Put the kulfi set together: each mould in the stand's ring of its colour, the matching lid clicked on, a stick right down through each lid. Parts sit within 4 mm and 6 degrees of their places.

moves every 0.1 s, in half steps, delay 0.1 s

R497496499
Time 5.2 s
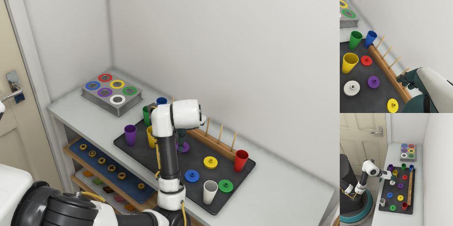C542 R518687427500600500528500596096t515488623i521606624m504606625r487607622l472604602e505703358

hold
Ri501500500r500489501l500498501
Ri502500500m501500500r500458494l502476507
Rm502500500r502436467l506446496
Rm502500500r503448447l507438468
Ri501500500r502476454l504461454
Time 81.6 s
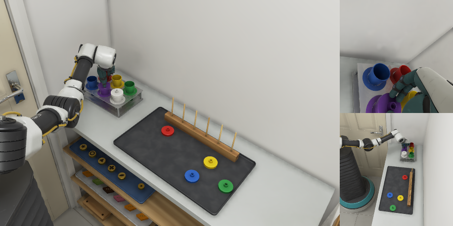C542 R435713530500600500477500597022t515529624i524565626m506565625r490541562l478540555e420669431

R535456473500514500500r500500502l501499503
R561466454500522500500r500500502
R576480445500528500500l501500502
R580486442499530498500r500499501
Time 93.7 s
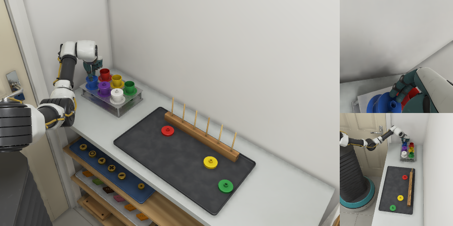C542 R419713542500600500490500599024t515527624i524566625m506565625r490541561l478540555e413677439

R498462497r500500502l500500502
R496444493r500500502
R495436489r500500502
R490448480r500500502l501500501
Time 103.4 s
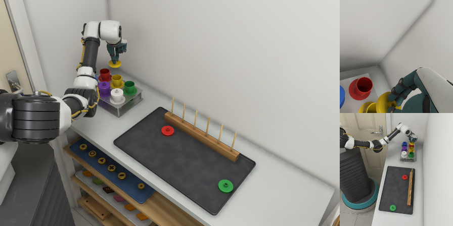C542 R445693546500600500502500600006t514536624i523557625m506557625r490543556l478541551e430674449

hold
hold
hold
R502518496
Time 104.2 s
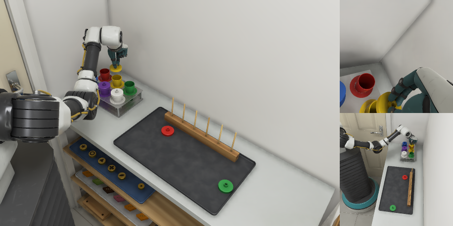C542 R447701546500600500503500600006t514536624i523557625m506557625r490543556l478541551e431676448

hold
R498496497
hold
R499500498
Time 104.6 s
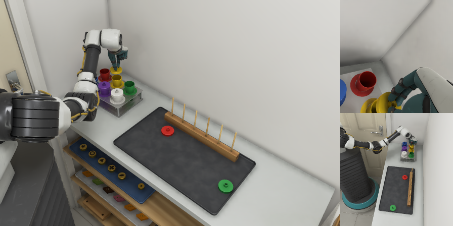C542 R447702546500600500503500600006t514536624i523557625m506557625r490543556l478541551e430677447

R499516498503500498500
R498534497504500495500
R495536496
R496530498502500499500t501512496
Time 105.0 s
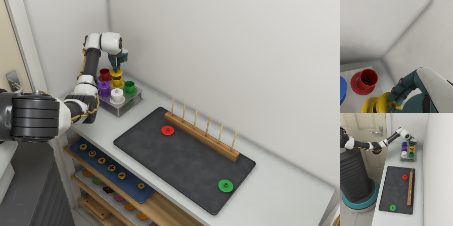C542 R447708545502600501503499600006t514536624i523557625m506557625r490543556l478541551e430680445

R497522499
R499516498
R499516498
R499518498499500503500
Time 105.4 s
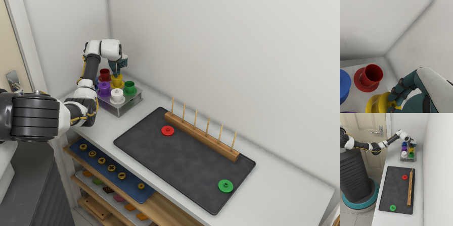C542 R447713546502600502503498600006t515536624i523557625m506557625r490543556l478541551e430681444

R498524497498500504500
R498532497495500503500
R498532497
Rt502513496
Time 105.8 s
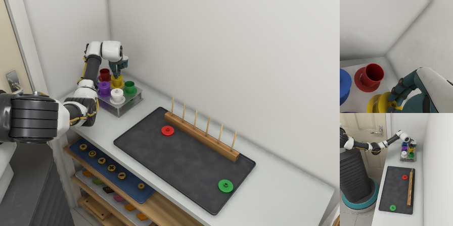C542 R447714546500600502503498600006t515536624i523557625m506557625r490543556l478541551e430679445

hold
hold
R499514498
R499500498t501510497i499495498m500495498
R498496501t500503499i500498499m500498499
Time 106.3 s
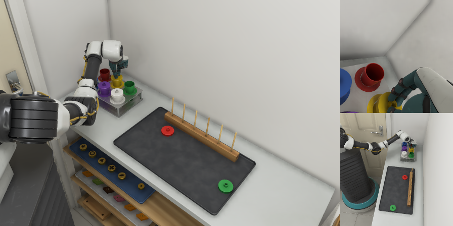C542 R447714546500600501503499600006t515535624i523557625m506557625r490543556l478541551e431679445

R497494499t500499500i500501500m500501500
Rt500497500i500503500m500503500
R497496495t500495500i500505500m500506500
Rt500494500i500507500m500508500r500498504l500500503
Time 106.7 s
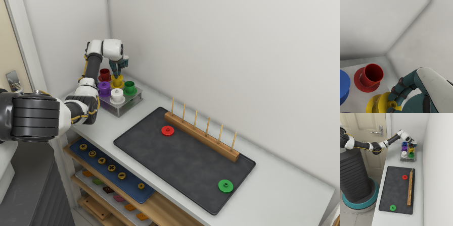C542 R447713546500600500503500600011t515533624i524559625m506559625r490543556l478541551e430679445

Rt500495500r500499504l500499503
Rt500498500m500503500r500498507l501498506
R499492498l500499504
R501472494500502500500r500500504l500500503
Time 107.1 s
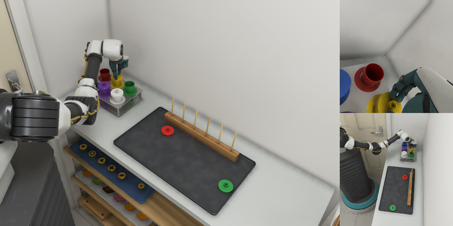C542 R447713546500600500503500600022t515528624i524565625m506566625r490541560l478540554e430679445

R507452489500506500500r500500502l500500502
R530446465500514500500r500500502
R554454440500522500500
R568468424500526500500r500500502l501500501
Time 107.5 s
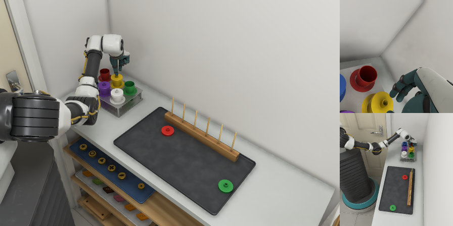C542 R452704541500600500511500599022t515528624i524565625m506566625r490541565l478540558e434683442

R573480421500530500500
R574490420500532500500
R575494417498534501500l500499501
R573496418497536499500
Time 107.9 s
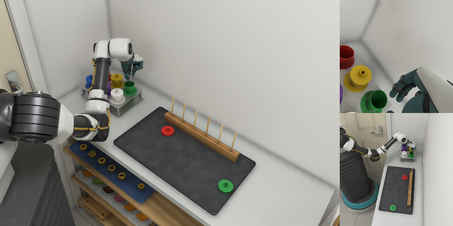C542 R468701524500600501533499594022t515528624i524565625m506566625r490541566l479540559e446691430

R573496421499534498500
R573498421500534500500
R573498421498536501500
R574500422498536501500
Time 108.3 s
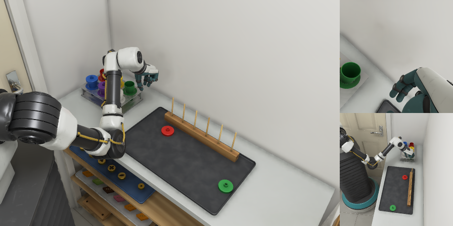C542 R485701506500600501557499582022t515528624i524565625m506566625r490541566l478539560e462693416

R572508423499534498500
R567526427499532498500
R561546433500532500500
R548566448500530500500
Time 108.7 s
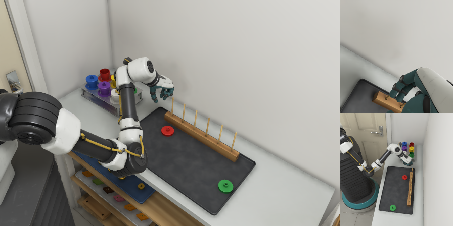C542 R501706490500600500576500565022t515528624i524565625m506566625r490541566l478539560e478689397

R531582464500528500500
R514578481500522500500
R503558493499514498500
R499528498499506498500
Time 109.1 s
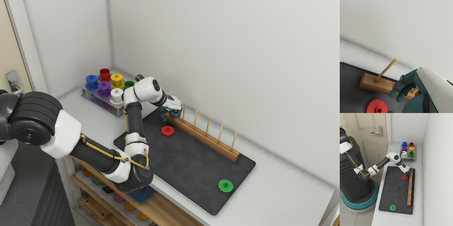C542 R507722483500600500587500549022t515528624i524565625m506566625r490541566l478539560e474693392

hold
R499498498
hold
hold
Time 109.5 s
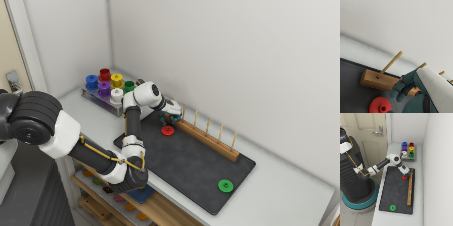C542 R507725483500600500588500548022t515528624i524565625m506566625r490541566l478539560e474694392

hold
R497496502
hold
hold
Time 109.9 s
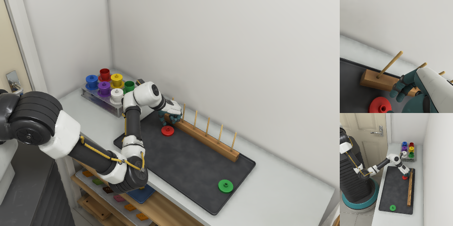C542 R507725483500600500588500548022t515528624i524565625m506566625r490541566l478539560e474694392

hold
R498518501
R497538502t500499500m500501500
R497540502t500504500i500499500m500499500r500500499l500500499
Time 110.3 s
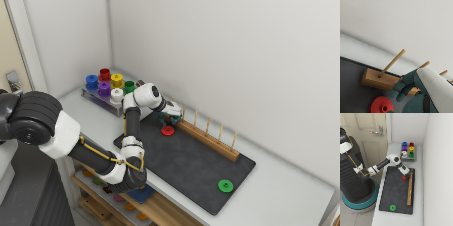C542 R507729483500600500588500548022t515528624i524565625m506566625r490541566l478539560e471695392

R498532501i500496500m500496500r500499500l501500500
R499518498
R497506499t500503500i500496500m500496500
R497498499t500503500i500496500m500496500
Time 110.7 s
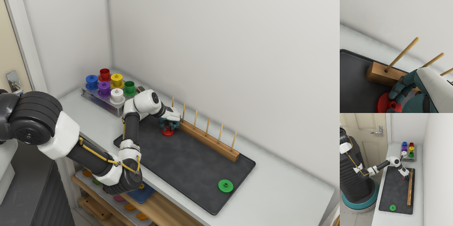C542 R507735483500600500588500548015t515532624i524562625m506562625r490540566l479539560e469697392

Ri500496500m500496500
Rt500503500i500496500m500496500
Rt500501500i500495500m500496500
Rt500499500i500495500m501500500
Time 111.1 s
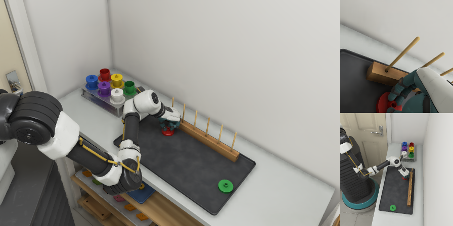C542 R507734483500600500588500548009t515534624i524558626m506558625r490540566l479539560e469697392

Rt500503499i499499499m500499499
Rt501510497i499498498m500497498r500501498l500501498
Rt501512496m500496498r500500497l500500497
Rt501510497i499497499l501500497
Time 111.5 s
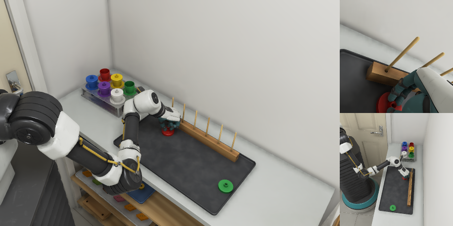C542 R507734483500600500588500548007t515535624i524557625m506558625r490540565l479539558e469697392

Ri499496499r500500497l501500497
Ri499495499m499495498r500500497
R497494499l500500498
R497472499500498500500i499495498r500500497l500500498
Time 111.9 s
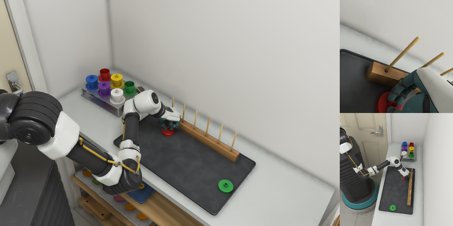C542 R507734483500600500588500548007t516536624i524557625m506558625r490540561l479539555e469697392

R497446502500492500500t500509497i499495498m500495498l500500498
R491418508500484500500r500501497l500501498
R482402513500480500500t500510497l500501498
R468398528500474500500i499495498r500501498
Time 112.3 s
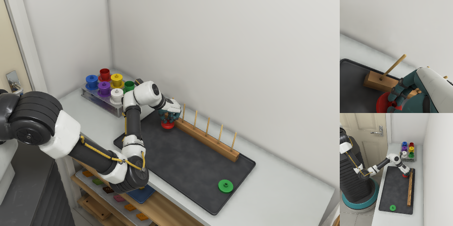C542 R505719485500600500582499557007t515536624i524557625m506558625r490540558l479540553e476692393

R456406542498472501500l500501499
R441422556498470501500t501511497r499501499l500501499
R429442567500468500500m500494498
R423462573500468500500
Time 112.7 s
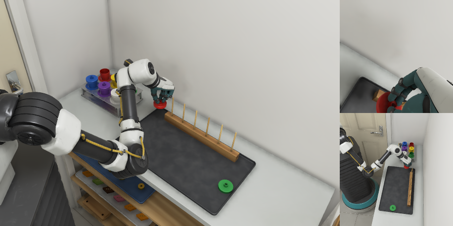C542 R493702497500600500567500574007t515536624i524557625m506558625r490541557l478541551e469692408

R421476576500468500500t501511496i499494498m500494497r500501499l500501500
R420486575500466500500t501512496
R420494575502466499500r500501499
R420496575503466501500r500501499
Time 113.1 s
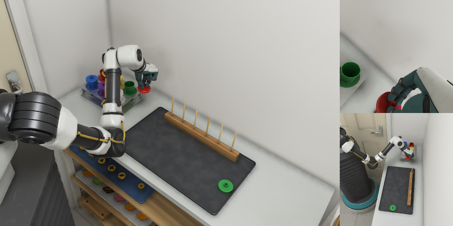C542 R476699514500600500546500589006t515536624i524557625m506558625r490542556l478542551e451692426

R418496576501466502500
R418496576500466500500
R418496576502468499500
R418496576502470499500
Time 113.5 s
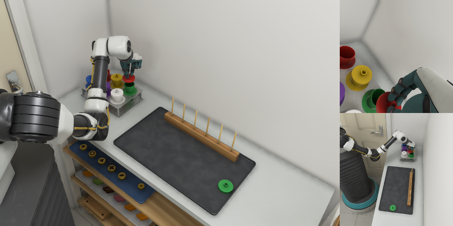C542 R458699531500600499522501597006t515536624i524557625m506558625r490543556l478542551e437686439

R420496575503470501500
R420498575503470501500
R421500574500472500500
R429502567500478500500
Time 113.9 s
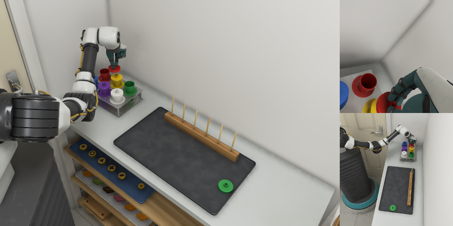C542 R441700549500600499500501600006t515536624i524557625m506558625r490543556l478542551e427673450

R438504556503482501500
R459508536503488501500
R480508517
R492506505501498502500
